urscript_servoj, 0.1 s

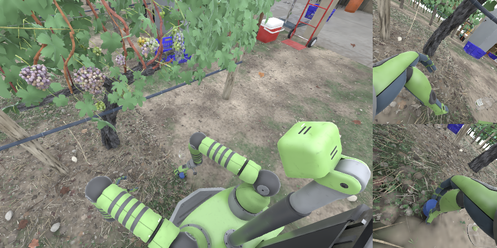R joints -16 96 -33 93 -49 -49 10, 529 -105 30, 0 0 -100, 53 85 0, 47, tips 15 9 146, 23 71 144, 6 71 144. L joints 20 70 -24 103 122 69 -109, 600 291 227, 26 -81 -53, -95 -31 0, 103, tips 15 18 143, 23 -99 143, 6 -100 144. Torso joints 27. Camera 29 299 1438, 51 -40 -76, -56 -83 6
servoj([-0.2842, 1.6750, -0.5710, 1.6313, -0.8467, -0.8601, 0.1787]) # right
rq_move(154) # right
set_thumb([0.015, 0.009, 0.146]) # right
set_index([0.023, 0.071, 0.144]) # right
set_middle([0.006, 0.071, 0.144]) # right
servoj([0.3450, 1.2183, -0.4141, 1.8019, 2.1371, 1.2081, -1.8985]) # left
rq_move(33) # left
set_thumb([0.015, 0.018, 0.143]) # left
set_index([0.023, -0.099, 0.143]) # left
set_middle([0.006, -0.100, 0.144]) # left
set_torso([0.027])

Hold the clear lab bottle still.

servoj([-0.3252, 1.6062, -0.5974, 1.6788, -0.9402, -0.8488, 0.2178]) # right
rq_move(187) # right
set_thumb([0.016, 0.023, 0.148]) # right
set_index([0.022, 0.062, 0.142]) # right
set_middle([0.006, 0.066, 0.143]) # right
servoj([0.3285, 1.2292, -0.4018, 1.8032, 2.1546, 1.1995, -1.9100]) # left
set_thumb([0.015, 0.018, 0.142]) # left
